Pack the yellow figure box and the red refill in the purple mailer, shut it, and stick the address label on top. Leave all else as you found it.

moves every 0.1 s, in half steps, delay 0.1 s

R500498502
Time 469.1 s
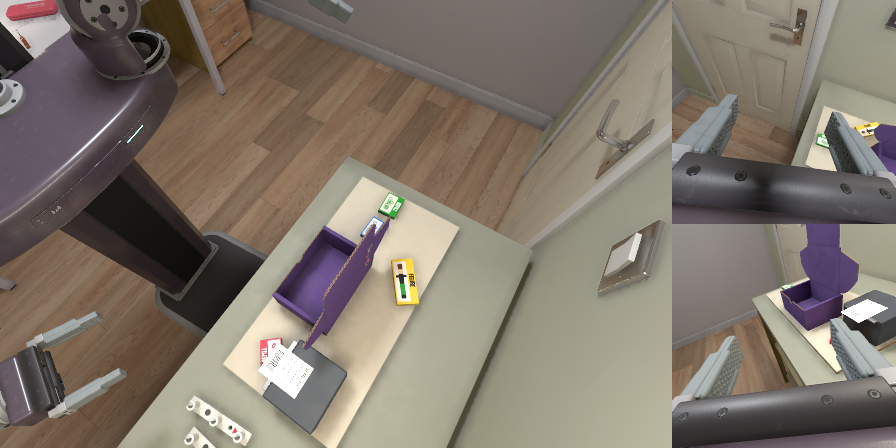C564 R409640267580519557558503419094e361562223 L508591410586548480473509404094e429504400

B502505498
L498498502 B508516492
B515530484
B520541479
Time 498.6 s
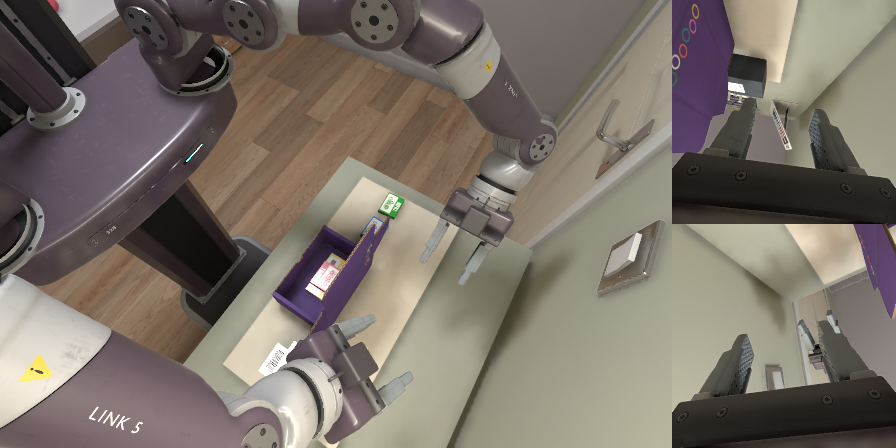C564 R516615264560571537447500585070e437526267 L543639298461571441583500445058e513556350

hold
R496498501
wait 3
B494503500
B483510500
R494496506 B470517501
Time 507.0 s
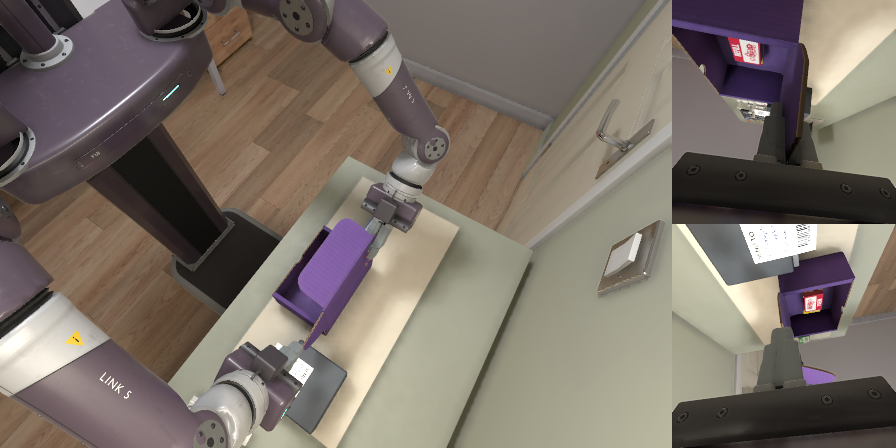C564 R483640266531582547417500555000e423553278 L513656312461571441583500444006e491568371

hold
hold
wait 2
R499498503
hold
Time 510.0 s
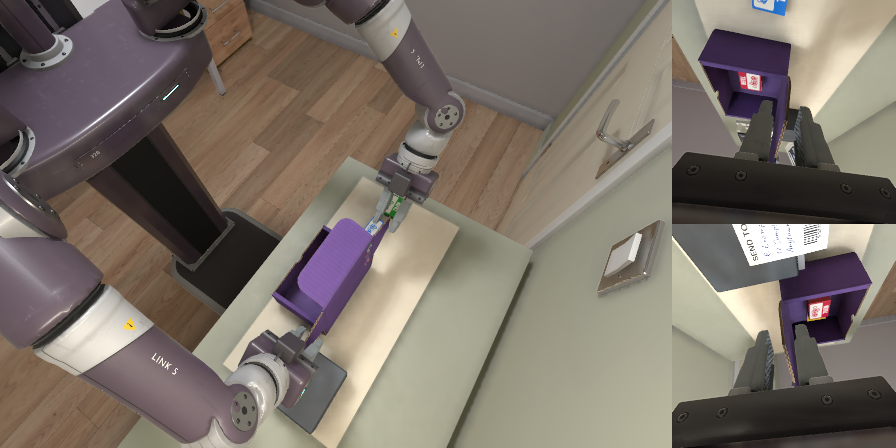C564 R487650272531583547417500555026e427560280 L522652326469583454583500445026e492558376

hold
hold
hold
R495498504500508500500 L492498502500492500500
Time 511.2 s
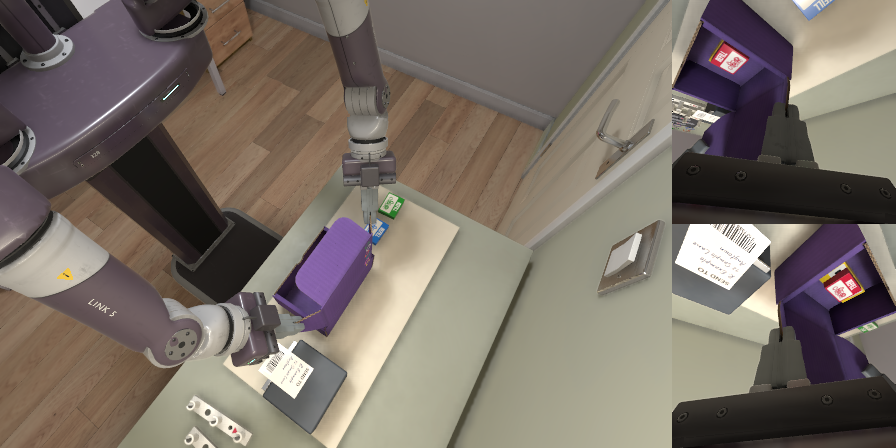C564 R482650278558580514470505595001e420546290 L513652329509581442599495509001e485541376

R487510538498558486500 L463506495486442494500
R491510538499554484500 L467508494483444493500
R493510538499550484500e470534572 L469508493481450491500e483516472
R497510537502550479500 L469508489479450492500
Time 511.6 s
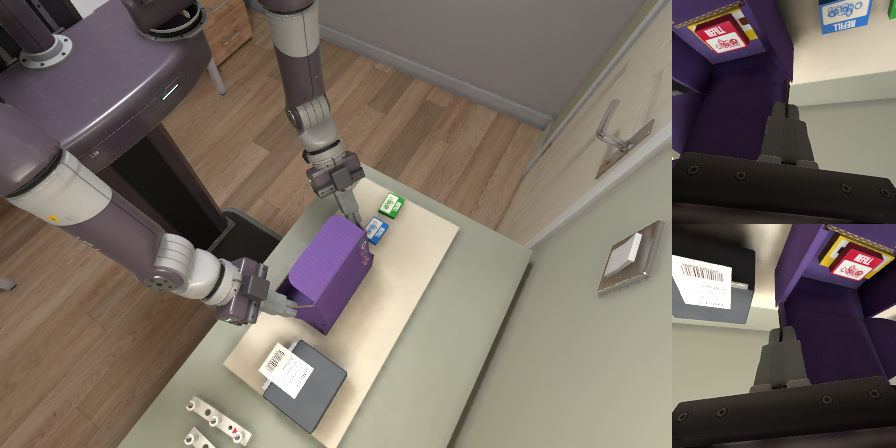C564 R479652284566574485514507599001e411549307 L506654329539575446586493551001e477541368

R499514536503552476500e532520549 L470510484474446491500e475524460
R500516534499550471500e562520544 L469514487471450486500
R497522530496544466500 L471520488467456481500
R493526525490528461500 L474526496465470473500
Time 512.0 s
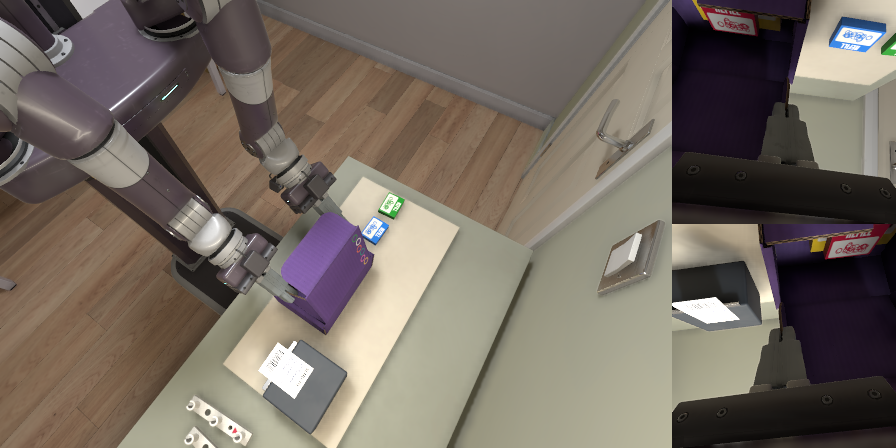C564 R479655291567560457553501585001e416554319 L500657327565562455558498582001e465550353

R487532519481512460500 L474530504467488466500
R485530513479500465500 L479528507472500465500
R486524510482496474500 L485522507480506470500
R492514507490496486500e532542501 L491512505490506482500
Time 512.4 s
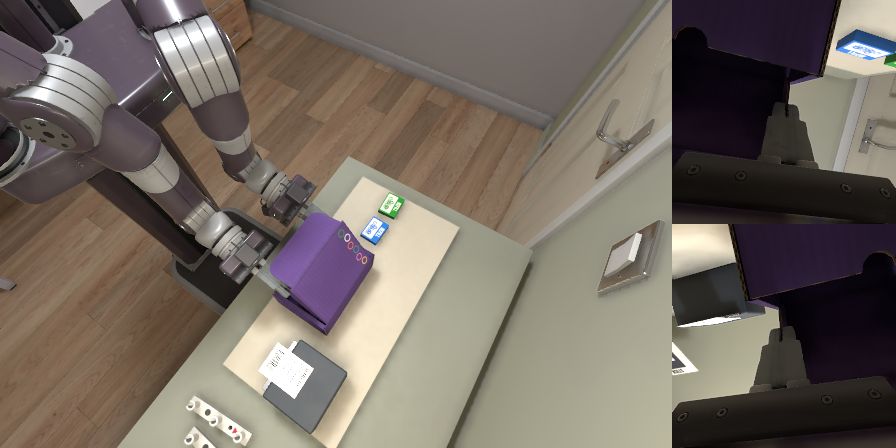C564 R476661294576534445560496580001e419572327 L496663328580535452550503586001e455573345

Re531514499
hold
L497498497
hold
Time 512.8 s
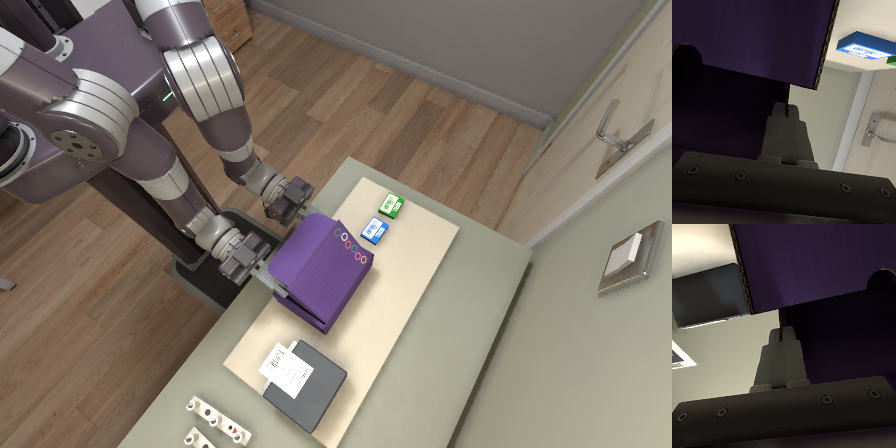C564 R475662294578529444559496581001e422578328 L496664329581530450552503586001e455579345

R501500502500498500524
hold
hold
hold
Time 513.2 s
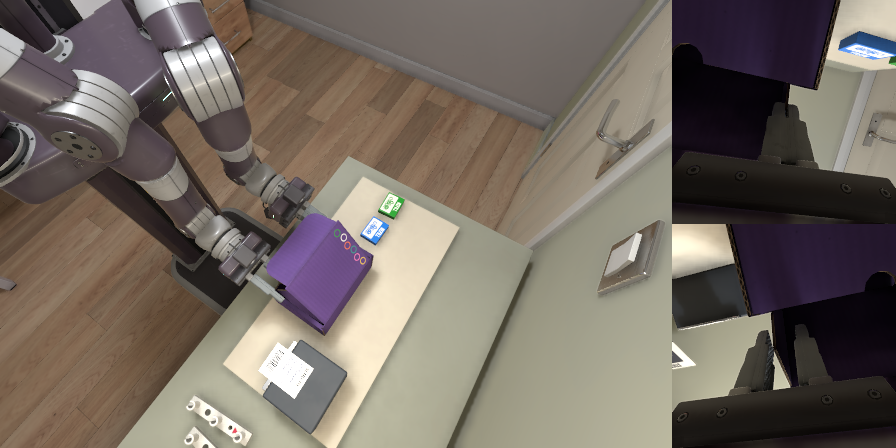C564 R475663295578529445559497581025e422578328 L496664329581530449552503585001e455580345

R495496504
R486494509
R474490517499496503500
R458484528499492504500
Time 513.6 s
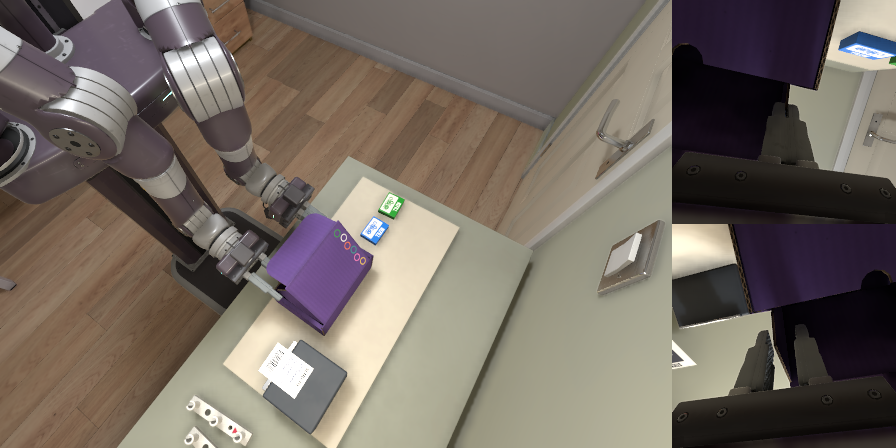C564 R474662296578529445558497581025e422577328 L496664329581530449552503585001e455580345

R451478536500484508500
R452474542503472516500
R463466543507464521500
R484454545508460525500
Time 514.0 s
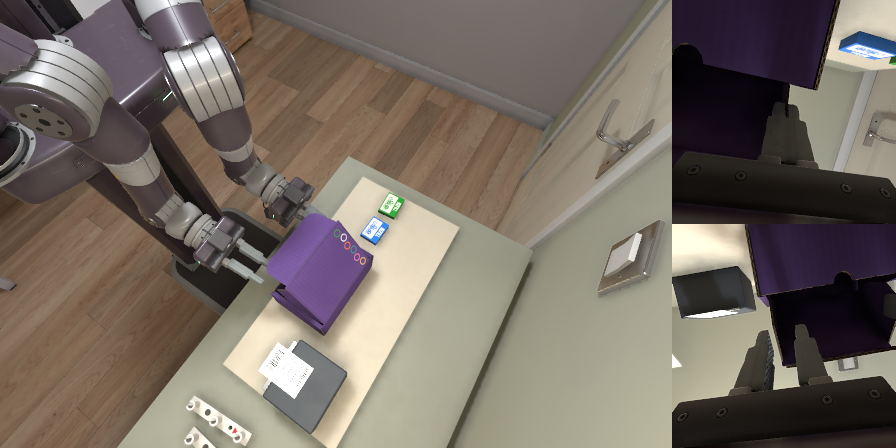C564 R463656305583539461542501591025e417565327 L496664329581529449553503585001e455580345

R507444544508458525500
R532440542508464520500
R552448538507472515500
R567468534503482510500
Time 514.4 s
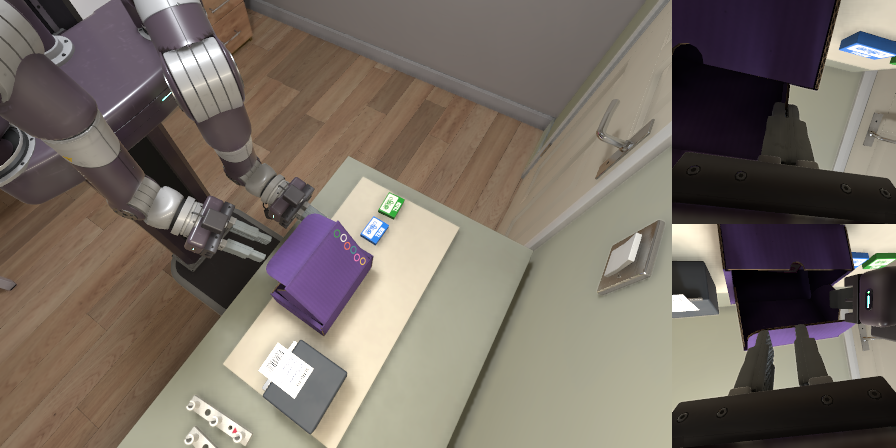C564 R467646312583552483520500598025e414549323 L496664328581529449552503585001e455580345

R567488527502490506500
R550508518
R530516510500498500500
R512516505
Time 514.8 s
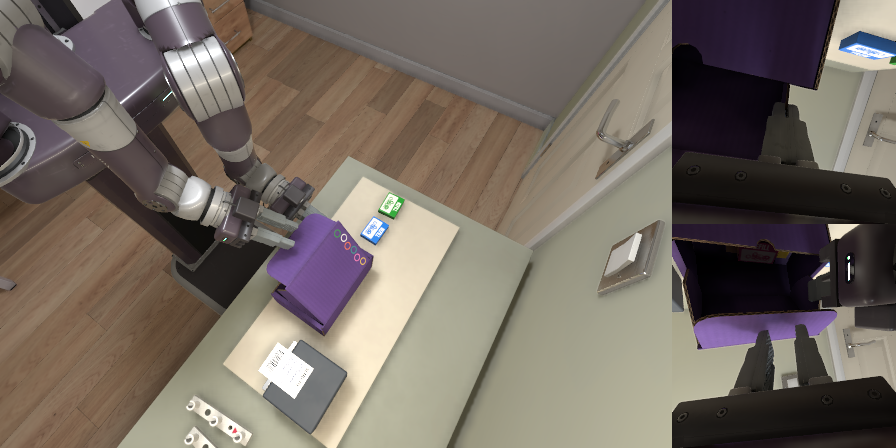C564 R480646317582556489513500599025e418546325 L496664328581530449553503585001e455580345

R503510501
hold
hold
L499498503498500501540
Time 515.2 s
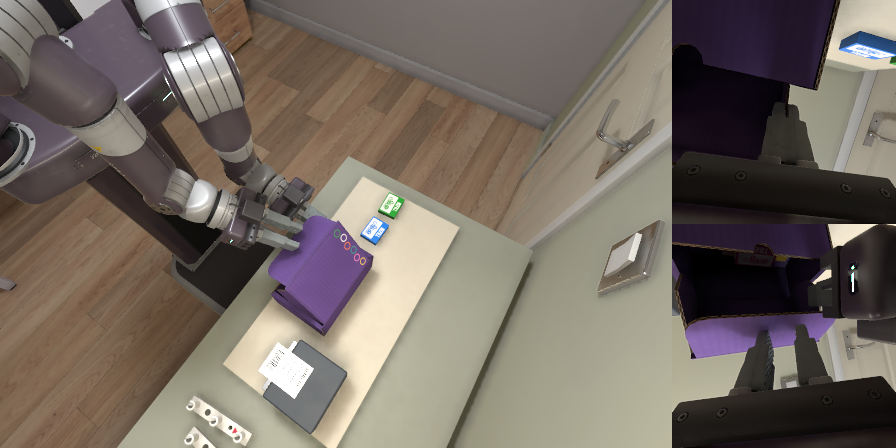C564 R481647317582556489513500599025e419548325 L496664328581529449553503585001e455580345

L499498503498500501540
L498498501500500500540
L498498501500500500540
L498498501500500500533
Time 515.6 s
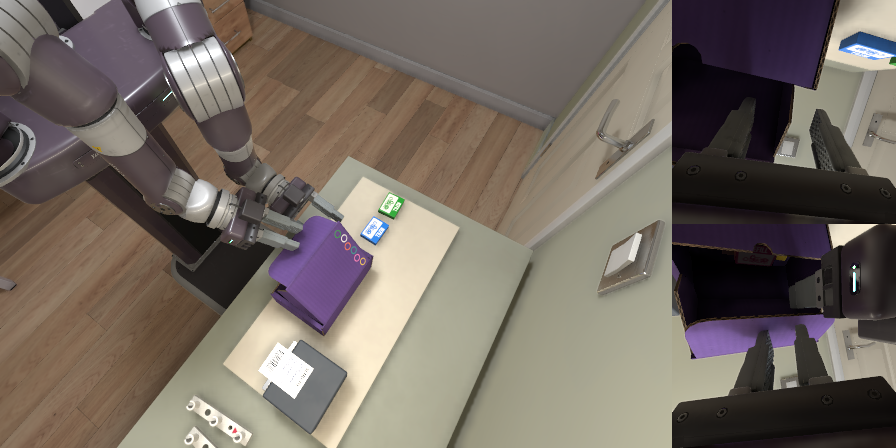C564 R481647317582556489513500599025e419548325 L496664328581529449553503585075e455580345

hold
hold
L495496510
L489494524500502500500
L492490549503508503500
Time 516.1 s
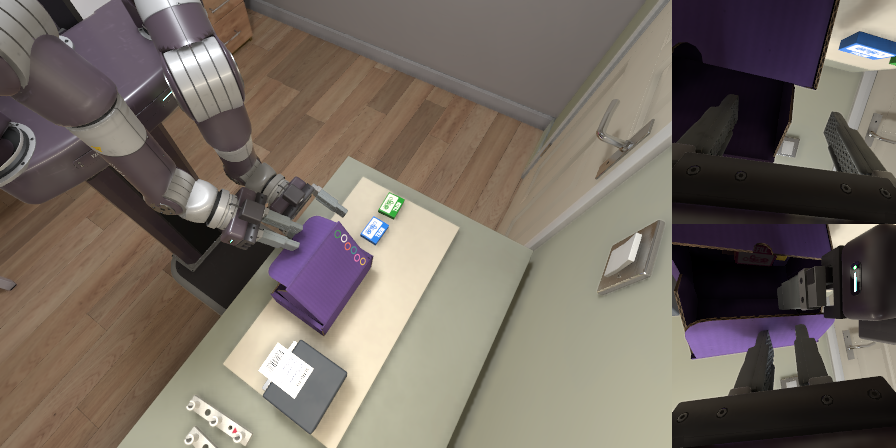C564 R481647317582556489513500599025e419548325 L495664330581530449553503585093e455580346

L503490570505514509500
L527488573504522520500
L553484563504528532500
L566474536504534541500
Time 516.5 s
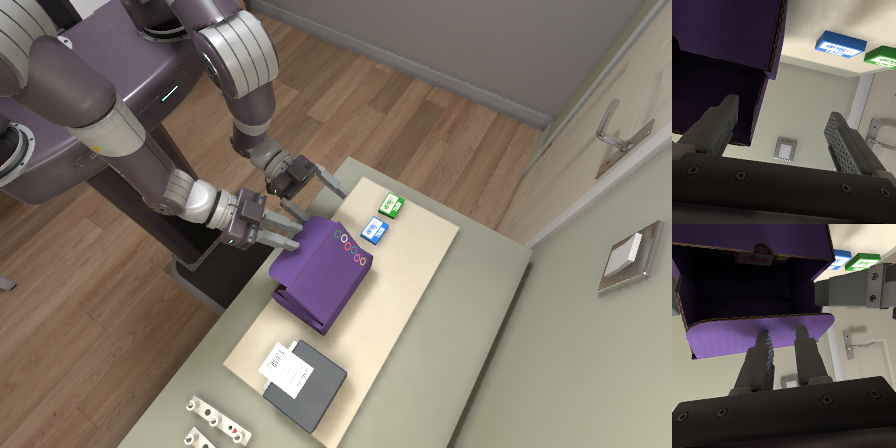C564 R481647317582556489513500599025e419548325 L498662343570540441562507578093e478571366

L568460504505540544500
L561458473508542548500
L551464449509544550500
L544476426509544550500
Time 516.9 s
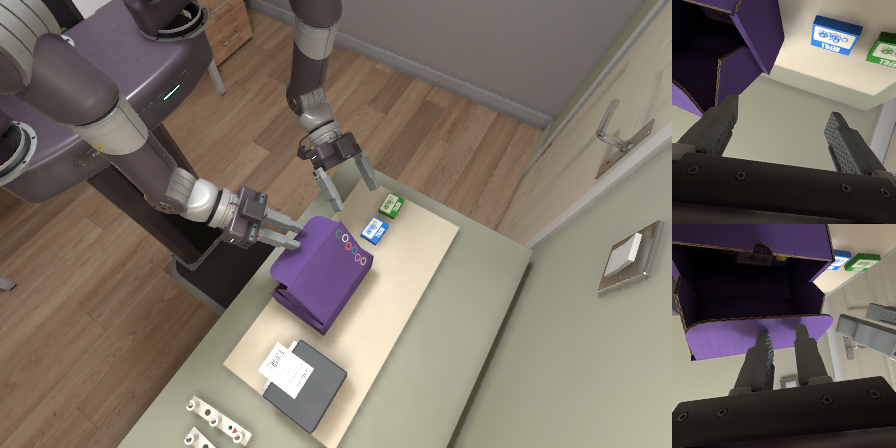C564 R481647318582556489513500599025e418548325 L510656342540557428574526562093e488553383

L534490408511542549500
L516504397512540546500
L496514392509538543500
L472526398508532539500
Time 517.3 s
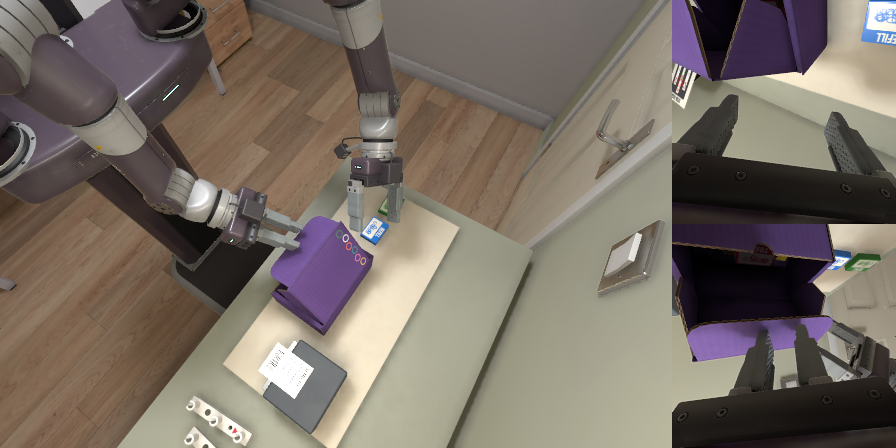C564 R481647317582556489513500599025e418548325 L517654324494568427576551540093e491553379

L451534402507528536500
L442536420506522525500
L444534442503514516500
L457526463500506508500
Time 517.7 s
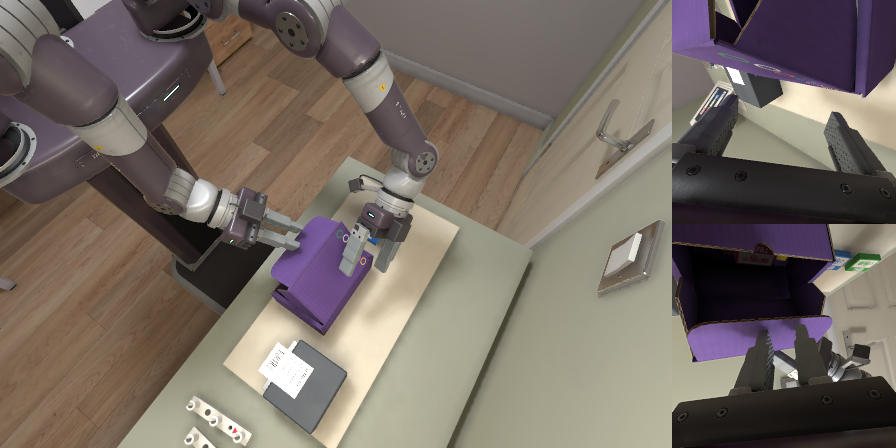C564 R481647317582556489513500599025e418548325 L509661304461566436568567528093e489574367

L471518482499502503500
L487508493
hold
hold
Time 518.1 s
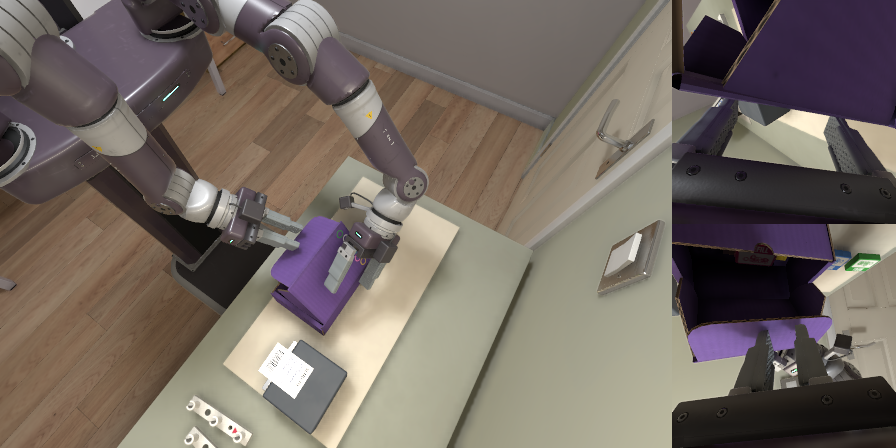C564 R481647317582556489513500599025e418548325 L503665299457565437567570526093e486580364

R500502500499506496500 L494498502497502499500
R502506499497514490500 L492500502
R503514497494524481500 L489502505497504497500
R506518494492532473500 L487502506496508493500
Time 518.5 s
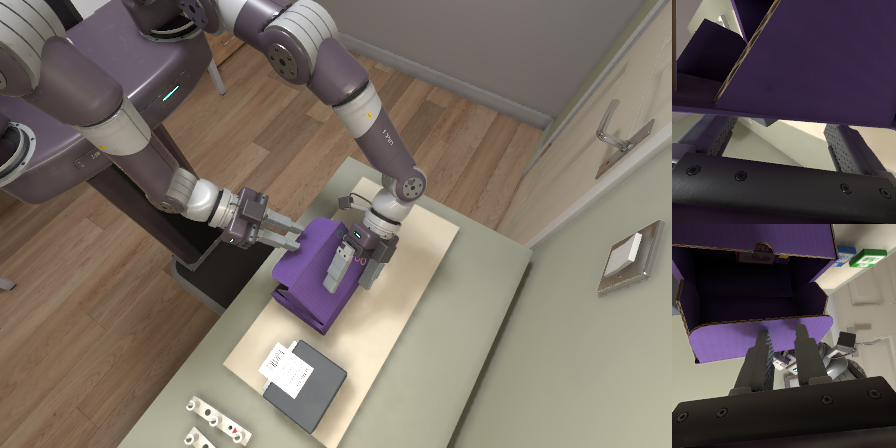C564 R481648317583553484518500598025e419550327 L503665299457564436567570525093e486580364

R508522491490536468500 L487502506495508491500
R508524491487536466500 L489504505496508493500
R508526491486532467500 L489504504493510492500
R508528493484524469500 L488504502492512488500
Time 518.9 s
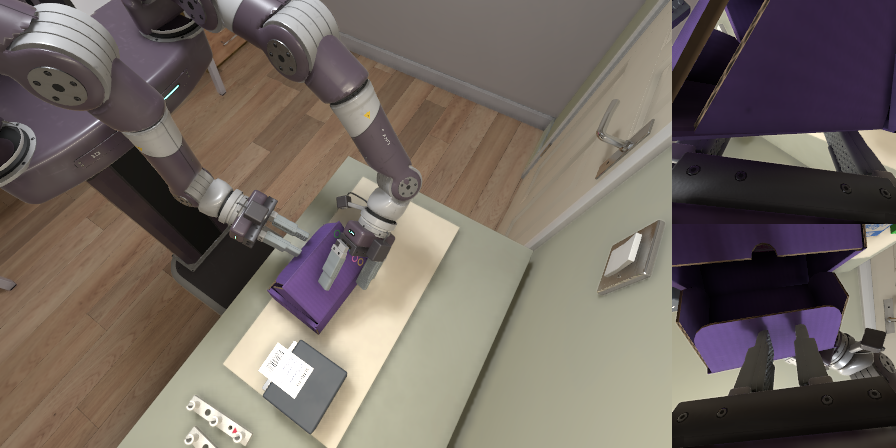C564 R483653315586532460542500591025e423566337 L501666300457564437572567519093e486579364

R505530496486516475500 L488506502491514486500
R499530498491510484500 L488508502491514486500
R496530501499504496500 L488510502494512487500
R492528502507500510500 L488512502496512487500
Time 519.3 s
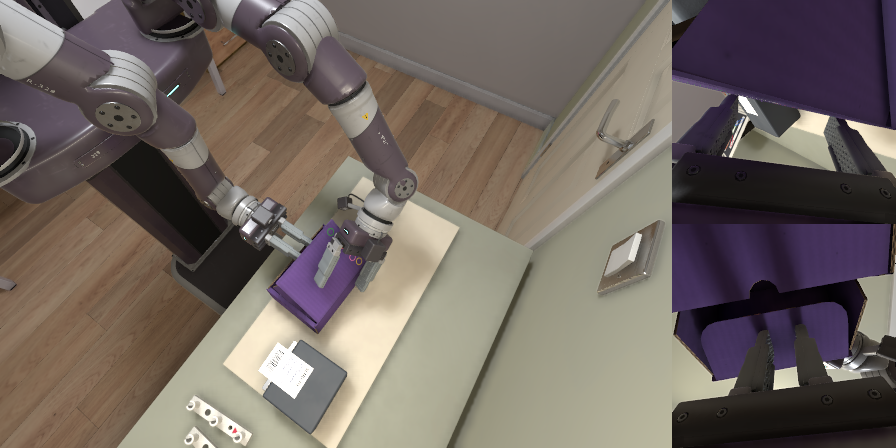C564 R484659315583512446554500584025e423585344 L499667300457564437579561508093e486579363

R491522505519500528500 L490512501498510488500
R486518509527500540500 L492512502501508489500
R482514510531500545500 L492512502503506489500
R480512510531498547500 L492514502503504491500
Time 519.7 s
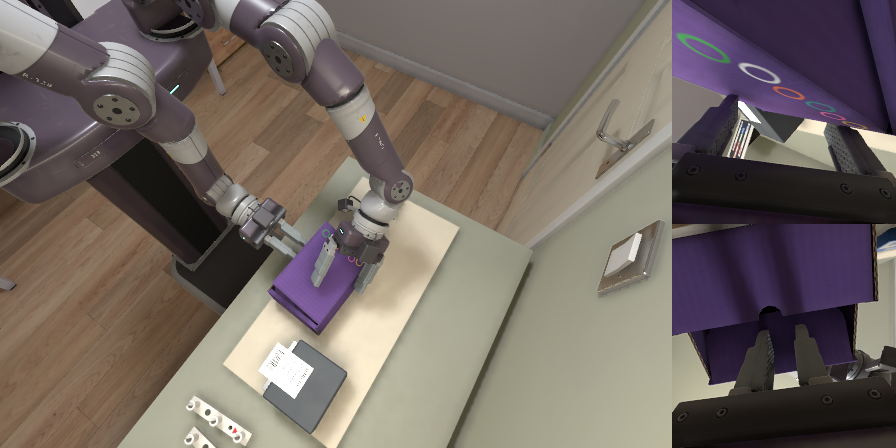C564 R482665316579531448555500583025e424579344 L498669300457566438584555501093e485578362

R486508509524498538500 L494512500504504492500
R491504505516500524500 L496510499
R497500503508500512500
L496504501501500497500
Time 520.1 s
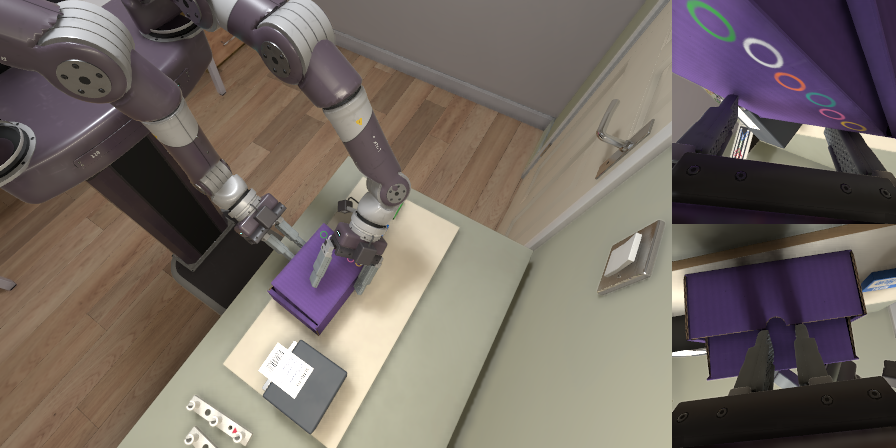C564 R478667318567559456555500584025e425566341 L497671300459569440586551499093e485578362

hold
hold
R493494504
R484490509
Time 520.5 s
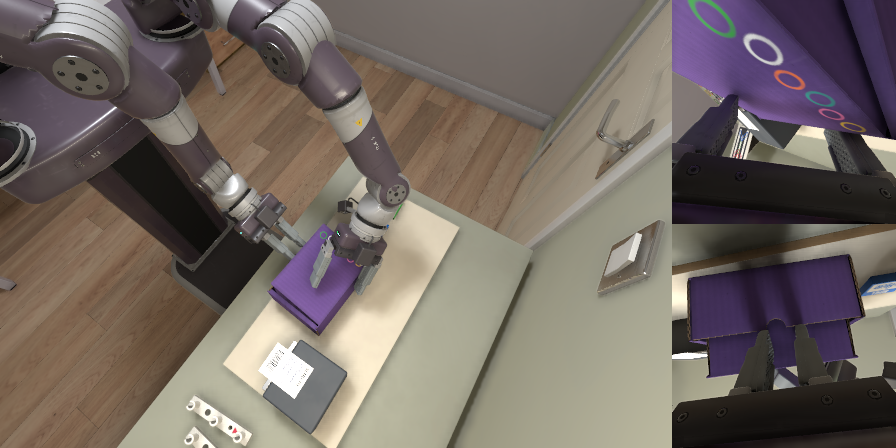C564 R478667318566561456555500583025e425565341 L497671300459569441586551499093e484578361

R472484517501498502500 L496502499
R460480521497496503500 L496502499501502497500
R459484504485488507500 L492504496503506495500
R466490477476482512500 L492508494501510491500
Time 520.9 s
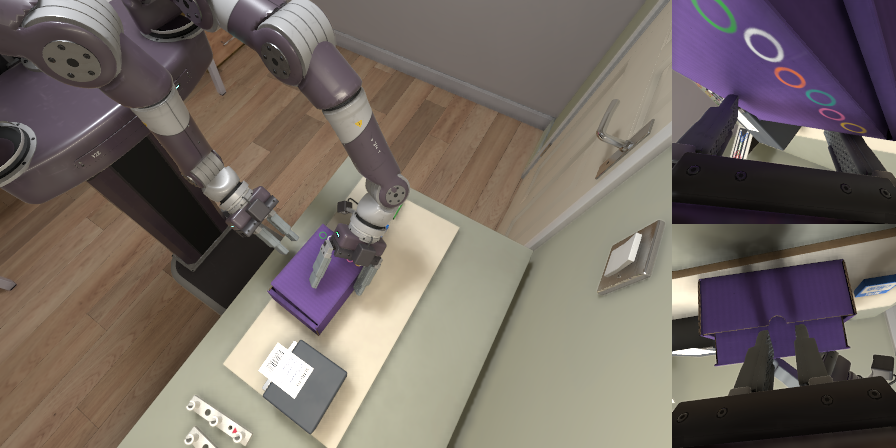C564 R472664322566561457553503585025e422561344 L497672300459570442587550499093e484578361

R474496451465474517500 L492514494503512489500
R482500434458470521500 L492516496505510488500
R484500428455468522500 L495514497503506491500
R484500428455466522500 L497510499502504493500
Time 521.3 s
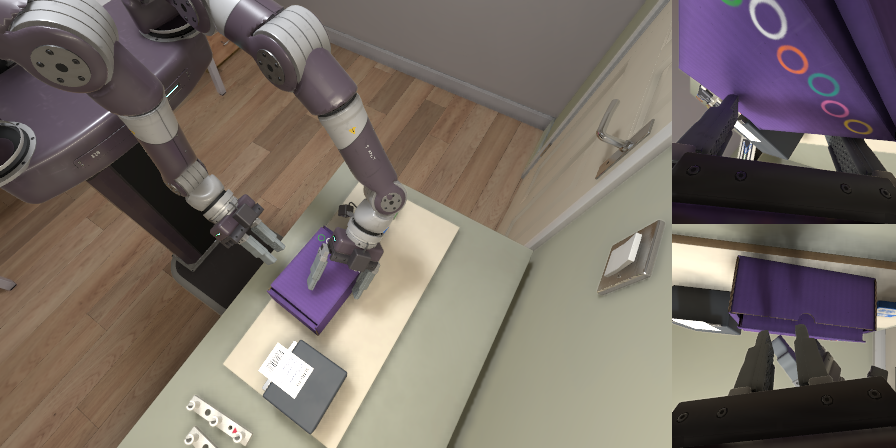C564 R468664313567559454536528589025e423561339 L495674299459574446589545493093e483580359

R484500428455466522500 L497506499
R484502428455466522500 L498502501501500497500
R484500429455466522500
R484500429455466522500
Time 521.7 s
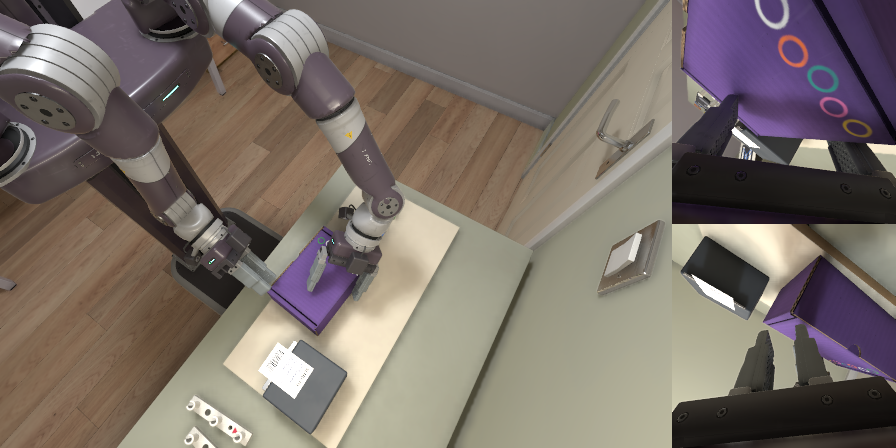C564 R465664297569554452507561579025e424564325 L495676299460575448590542492093e482580359

R484500429455466522500
R484502429455468522500 L498500501
R486500433456468520500
R487500439460470519500
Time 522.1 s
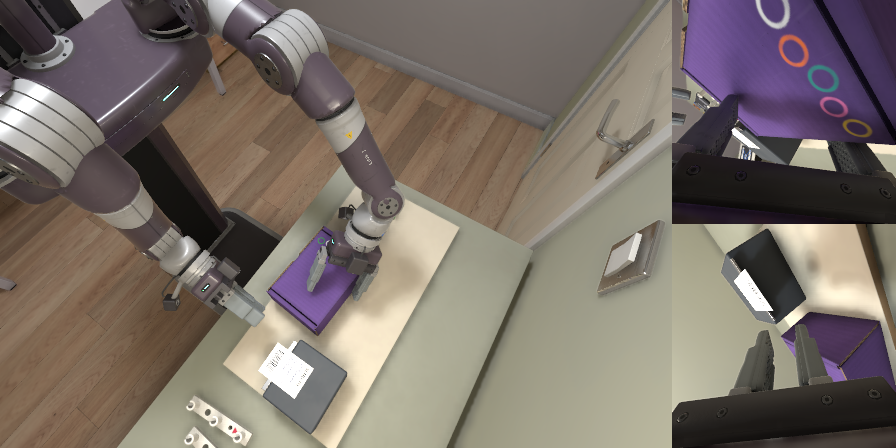C564 R462665281572550451478582552025e421567309 L495676299460575448590542492093e482580359

R492498454471478513500
R493500471480486510500
R496498487
hold
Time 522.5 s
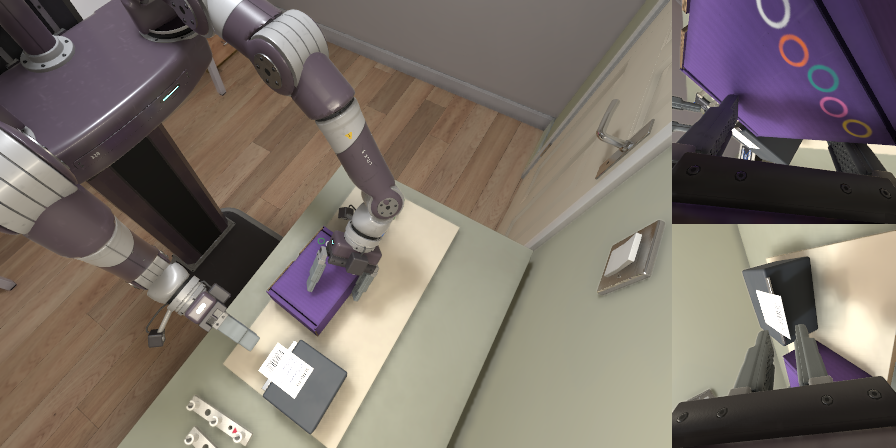C564 R460665270574547453461588527025e417569298 L495676299460576448590542492093e482580359

hold
hold
R506504498493500492500 L500490500
R514512491488500483500 L505478503
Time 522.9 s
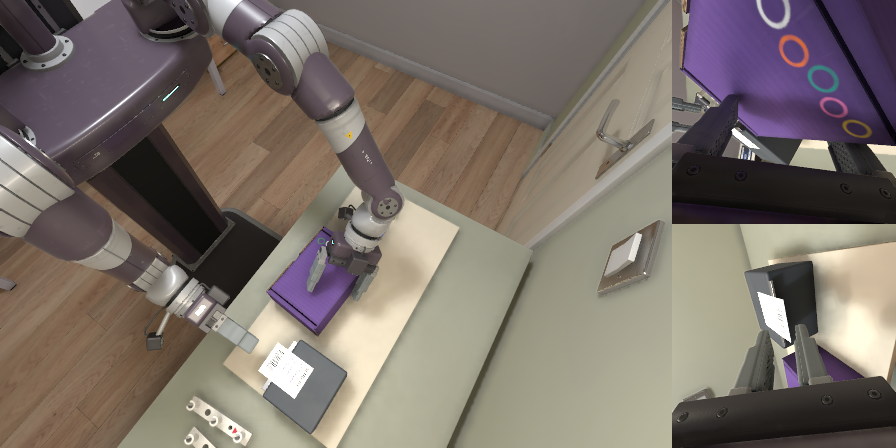C564 R460665270575546452461589525025e416569298 L495676299460576448590542492093e482580359

R521518487483502472500 L516456510501498502500
R528518483479502465500 L524438524502494506500
R528514483480502469500 L523430541507484515500
R529510485484500476500 L516432558512474524500
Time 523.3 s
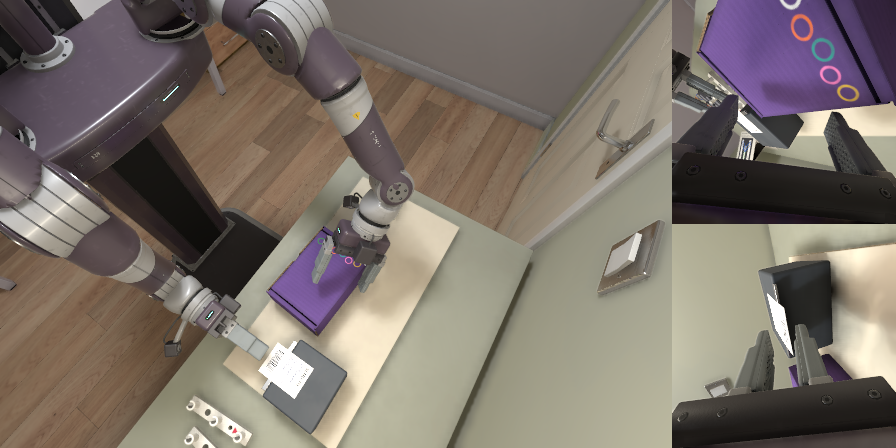C564 R466669266582521446483598512025e416589299 L500664304460575447589546499093e485569362

R527506485488500483500 L505436570516464533500
R521502487491500486500 L498444570519460536500
R512500492493500492500 L498460555516468531500
R505500496496500495500 L499472536511480522500
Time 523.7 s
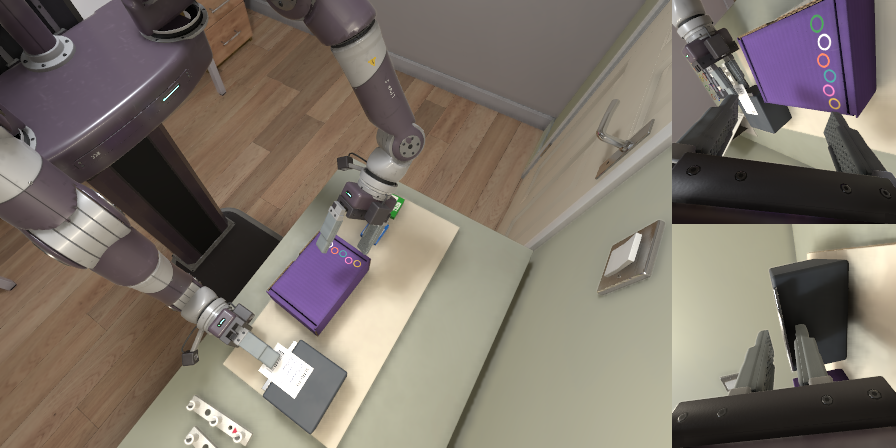C564 R471670263583508445493600505025e416597299 L501654316458572445575562524093e488558369

R504500499 L497484518505490511500
hold
hold
hold
R496498501500500500474 L499498503500500500460
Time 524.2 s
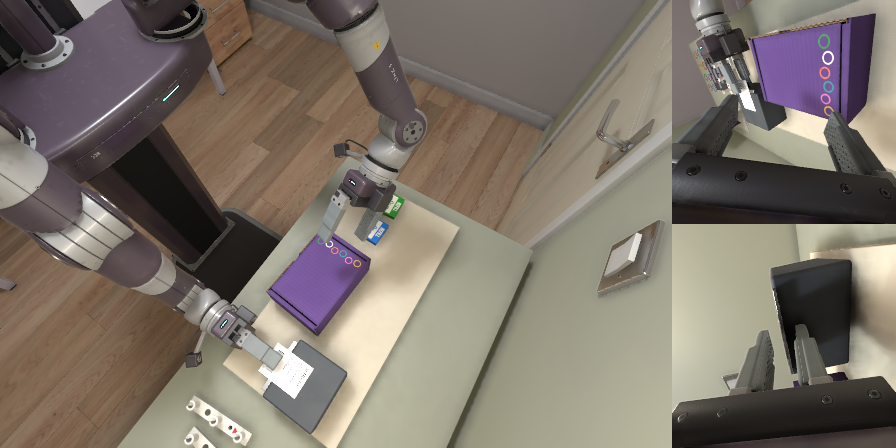C564 R472671263583507445495600504025e416599299 L500651319457571444568566531093e488555372

L499498503500500500460
L498498501500500500460
L498498501500500500460
L498498501500500500460
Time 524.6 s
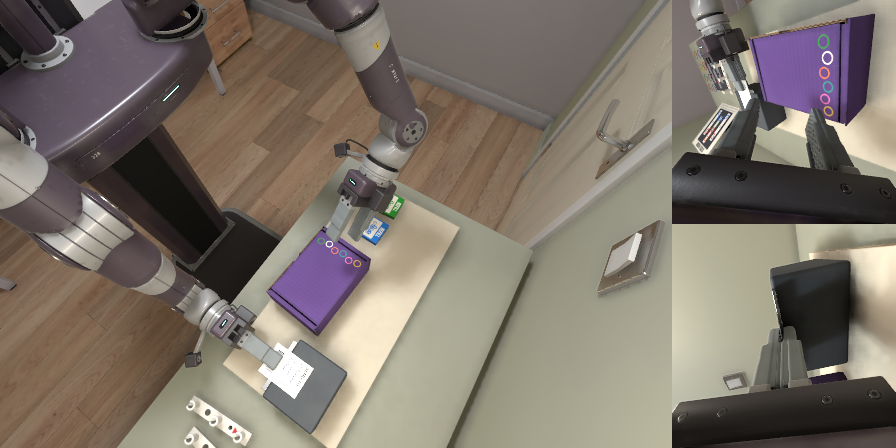C564 R471671263583507445494600504003e416599299 L501651319457571444568566531035e489555372

L499498503500500500480
hold
L496498501
R498494501500500500500 L497506499501496502500
